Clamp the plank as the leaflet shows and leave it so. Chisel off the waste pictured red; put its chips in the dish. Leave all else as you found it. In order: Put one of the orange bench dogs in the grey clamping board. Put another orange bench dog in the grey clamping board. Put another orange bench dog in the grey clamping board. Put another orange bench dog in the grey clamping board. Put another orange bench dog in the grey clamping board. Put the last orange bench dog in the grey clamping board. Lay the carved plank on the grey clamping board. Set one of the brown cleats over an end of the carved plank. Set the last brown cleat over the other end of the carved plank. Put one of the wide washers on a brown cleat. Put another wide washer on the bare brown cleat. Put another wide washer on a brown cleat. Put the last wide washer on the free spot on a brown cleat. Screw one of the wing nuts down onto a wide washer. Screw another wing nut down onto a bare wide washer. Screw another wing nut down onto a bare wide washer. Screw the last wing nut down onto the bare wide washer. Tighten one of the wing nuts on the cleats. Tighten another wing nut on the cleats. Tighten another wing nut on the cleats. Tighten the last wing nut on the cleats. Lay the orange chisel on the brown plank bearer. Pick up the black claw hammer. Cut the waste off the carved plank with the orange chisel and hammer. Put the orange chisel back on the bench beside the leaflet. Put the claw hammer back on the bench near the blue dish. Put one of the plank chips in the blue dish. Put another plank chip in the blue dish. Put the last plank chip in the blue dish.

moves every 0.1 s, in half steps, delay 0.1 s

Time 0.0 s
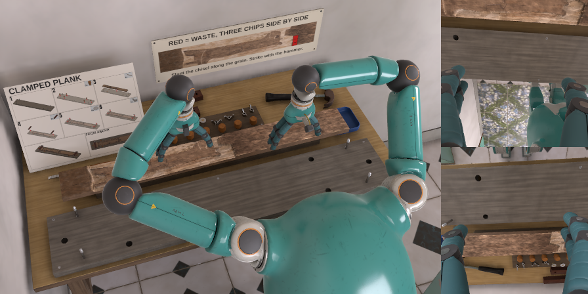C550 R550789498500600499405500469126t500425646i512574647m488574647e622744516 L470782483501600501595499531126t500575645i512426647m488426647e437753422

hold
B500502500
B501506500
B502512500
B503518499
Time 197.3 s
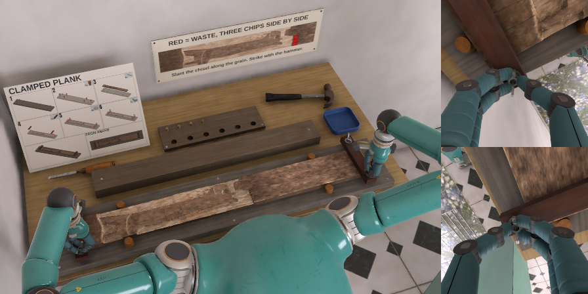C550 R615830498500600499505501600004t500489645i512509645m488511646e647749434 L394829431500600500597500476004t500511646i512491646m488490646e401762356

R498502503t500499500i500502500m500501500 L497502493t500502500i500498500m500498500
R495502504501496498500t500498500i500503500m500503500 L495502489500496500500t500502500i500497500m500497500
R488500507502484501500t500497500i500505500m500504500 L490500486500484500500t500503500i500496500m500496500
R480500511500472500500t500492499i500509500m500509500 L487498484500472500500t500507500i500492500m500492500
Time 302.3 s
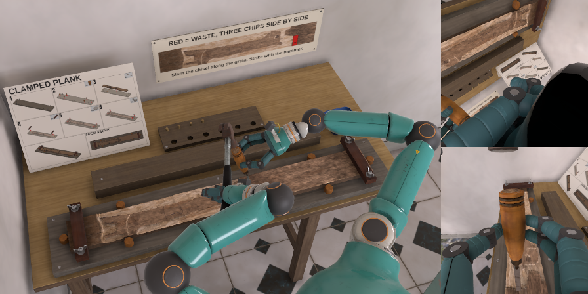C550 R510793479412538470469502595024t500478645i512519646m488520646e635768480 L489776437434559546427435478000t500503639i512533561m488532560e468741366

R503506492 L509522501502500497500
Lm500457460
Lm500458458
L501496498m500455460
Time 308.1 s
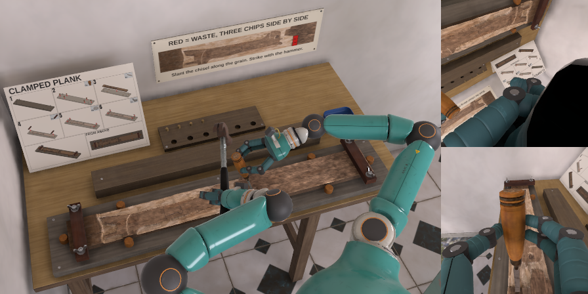C550 R511796477413538470469502595024t500478645i512520646m488520646e635768480 L484765435432551553428444460000t500503639i512533561m488532559e465737358

L481442497526494498500m500458459
Lm500455461
Lm500457461
hold
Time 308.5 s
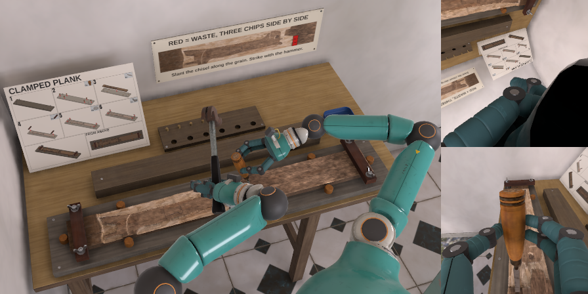C550 R511796478413538470469502595024t500478644i512520646m488520646e635768480 L482758435431546556428448453000t500503639i512533561m488532559e464736355

Lm500455461
Lm500456460
L503496499m500457461
Lm500458459
Lm500455461
Lm500457461
hold
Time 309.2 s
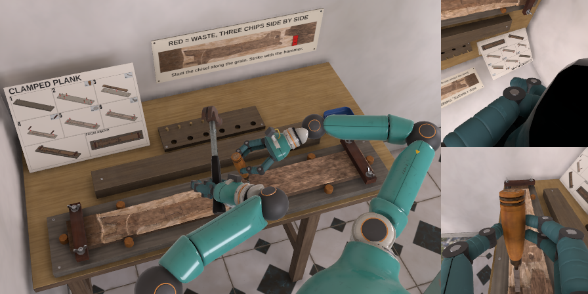C550 R511796478413538470469502595024t500478644i512520646m488520646e635768480 L482758435431545556428448453000t500503639i512533561m488532559e465736355

L504504501501500498500m500455461
L535602512466512501500m500456460
R501500503 L568714524426524503500m500457461e525560606
L542634516453516502500m500458459
L485448497518496498500m500455461
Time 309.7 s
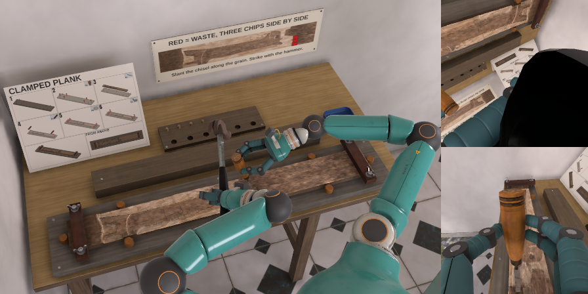C550 R511796478412538471469502595024t500478644i512520646m488520646e635768480 L491786438435562544426436481000t500503639i512533561m488532558e468743368

L453346480554484495500m500457462
L454346479555484494500m500458461e485460427
L474412492534490496500m500455462e493476454
L493462500516496498500m500456461
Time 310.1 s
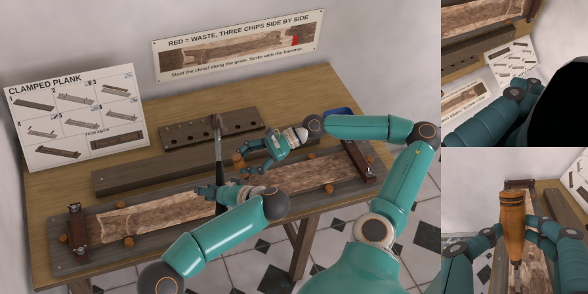C550 R511796478413538470469502595024t500478644i512520646m488520646e635768480 L482758435431547555428447455000t500503639i512533561m488532558e465736355

L500496500m500457462
L501494498m500458459
L501500498m500455462
L503508502501502498500m500457462
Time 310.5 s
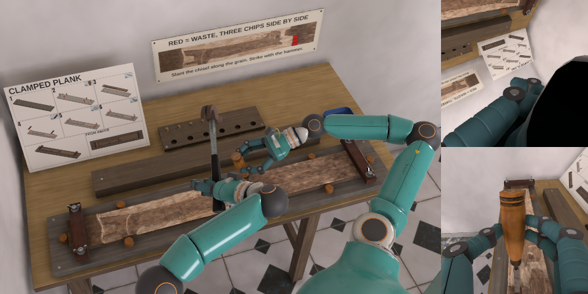C550 R511796478413538470469502595024t500478644i512520646m488520646e635768480 L482757435431546555428448454000t500503639i512533561m488532558e465736355

L534606514466512501500m500458461
L570716526427524504500m500455462e526560607
R501502503499500502500 L545636516456514501500m500456461e518536566
L488446497518494498500m500457462e493480471
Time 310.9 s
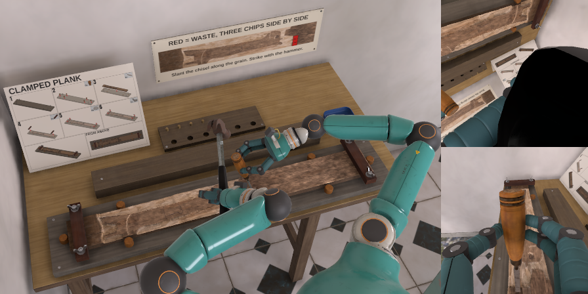C550 R511797478412538471469502595024t500478644i512520646m488520646e635768480 L491786439435562544426436481000t500503639i512533561m488532558e468743369

L455344481552486494500m500458460
L455348481554486495500m500455462
L471414493534490496500m500457462
L491464499516496498500m500458461
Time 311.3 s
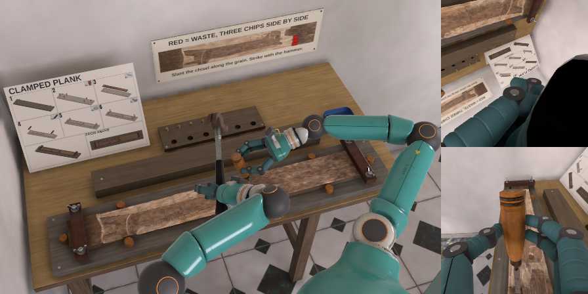C550 R511796478412538470469502595024t500478644i512520646m488520646e635768480 L482758436431548555428447456000t500503639i512533561m488532558e465736356

L500496500m500455462
R501500498 Lm500456461
Lm500457462
L502504501m500458460
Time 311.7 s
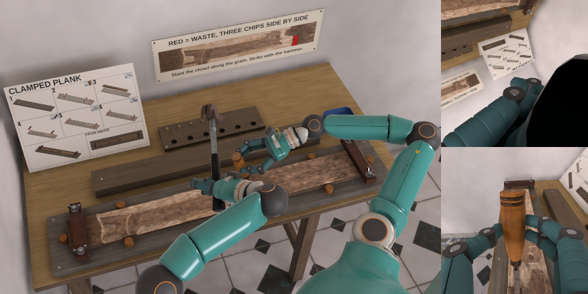C550 R511796478412538470469502595024t500478644i512520646m488520646e635768480 L482757436431547555428448454000t500503639i512533561m488532558e465736356

R502500501 L531592511471510500500m500455462e507520539
R502500501501500503500 L571712524428524502500t500495498m500457462e526554600
R502500504 L551648518448518501500t500496497i500475463
L491460499513496499500m500454463
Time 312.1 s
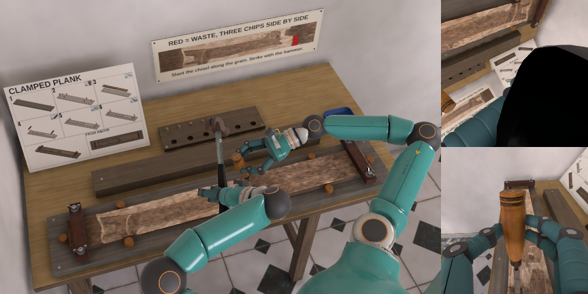C550 R511797478412537470469501595024t500478644i512520646m488520646e636768480 L491785439435562544426436481000t500503639i512533561m488532558e468743369

L455350481551484496500m500455462
L453342480557484495500m500456463
L470404491537492496500t500496499m500458461e489476452
L488458499518496498500m500455463
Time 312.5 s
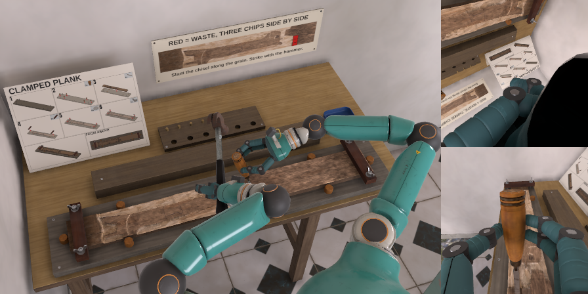C550 R511796478412537470469501595024t500478644i512520646m488520646e635768480 L482759436431548554428446456000t500503638i512533561m488532558e465736356

Li500476462m500457463
R500500500 L503496499t500495500m500458462
L503500499m500455462
L533592508471510500500m500456462
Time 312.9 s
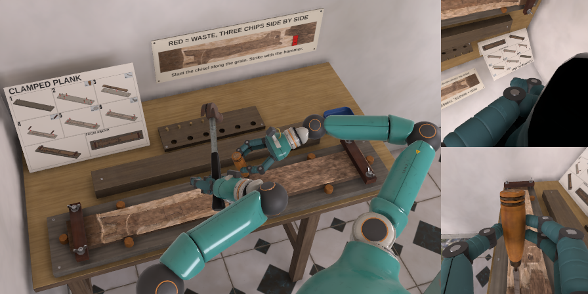C550 R511796478412537470469501595024t500478644i512520646m488520646e635768480 L482757437431547555428448454000t500504639i512533561m488532558e465736356

L571714519428524502500m500457462e522562602
R501500503499500502500 L550654515450518502500t500494498m500458460e518542570
R501500503 L491462496514496500500m500455462e494486477
L456348480551484496500m500457462e480456426
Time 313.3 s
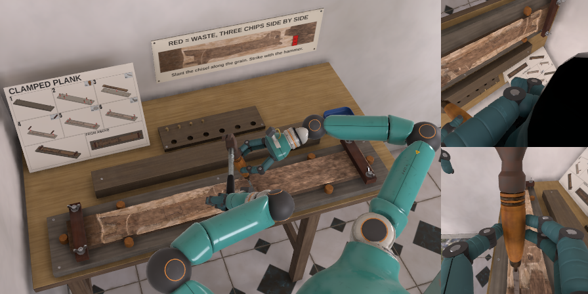C550 R511797479412536470469502595024t500478644i512520646m488519646e636768480 L490783440434561545426436479000t500504640i512533561m488532558e468741366

L454344479555484494500m500458462e480462426
L470408491537490496500m500455462e488478453
L490460500518496498500m500456462
L499496502m500457462
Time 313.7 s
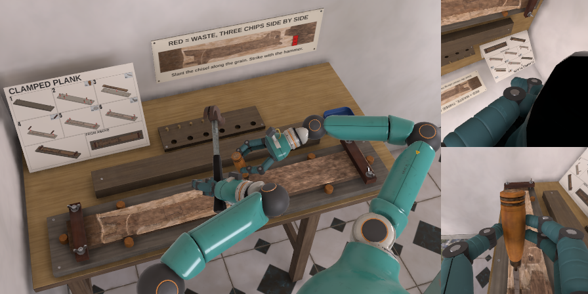C550 R511796478412536470469501595024t500478644i512520646m488520646e635768480 L482757436431547555428448454000t500504640i512533561m488532558e465735356

L503494499m500459460
R501500498 L501500498503500499500m500456462
L530590509470510501500m500457462
L569712523427524504500m500458462e522560602
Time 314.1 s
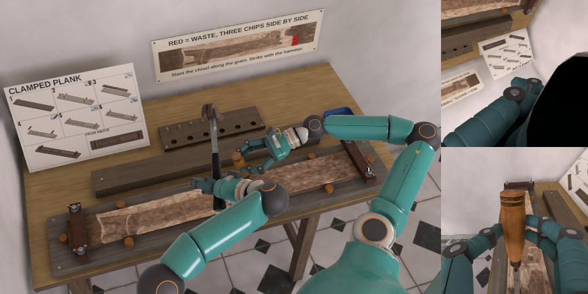C550 R511796478412536470469501595024t500478644i512520646m488520646e635768480 L483759437431548555428447456000t500504640i512533561m488532558e466737359

L546648517450518502500m500455463e516542569
L488464499514496497500m500456462e493488478
L455348481552484494500m500457462e478456425
L453344480557484495500m500459460e482462427
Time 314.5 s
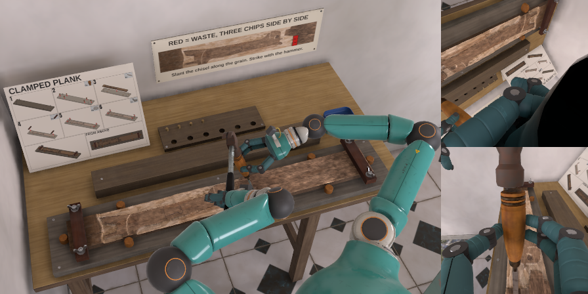C550 R511796479412536470469502595024t500478644i512520646m488519646e635768480 L487774439433556548427439470000t500504640i512533561m488532557e467738362

L470406491537490496500m500456462e488480453
L488458499518496498500m500457463
L500492500m500458462
L503494499m500455463
